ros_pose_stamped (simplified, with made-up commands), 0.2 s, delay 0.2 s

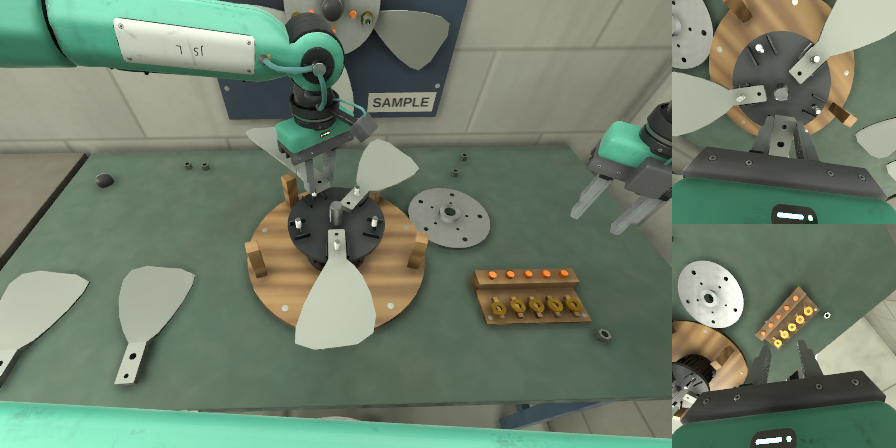R 435 -353 207, 0 1 -100, -54 -84 0, 40. L 533 51 168, -1 0 -100, -63 77 1, 30. Base. Head 3 50. Camera 132 2 532, 64 3 -77, 5 -100 0
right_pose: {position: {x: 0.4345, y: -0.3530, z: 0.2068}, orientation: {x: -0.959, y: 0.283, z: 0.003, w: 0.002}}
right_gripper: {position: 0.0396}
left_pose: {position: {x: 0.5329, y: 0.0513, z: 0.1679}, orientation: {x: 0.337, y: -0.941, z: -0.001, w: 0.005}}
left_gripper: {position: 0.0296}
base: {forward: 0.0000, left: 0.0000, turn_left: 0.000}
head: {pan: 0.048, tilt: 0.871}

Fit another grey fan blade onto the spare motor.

right_pose: {position: {x: 0.4343, y: -0.3523, z: 0.2068}, orientation: {x: -0.959, y: 0.283, z: 0.003, w: 0.002}}
left_pose: {position: {x: 0.5345, y: 0.0400, z: 0.1585}, orientation: {x: 0.343, y: -0.939, z: -0.002, w: 0.000}}
left_gripper: {position: 0.0000}
head: {pan: 0.045, tilt: 0.872}
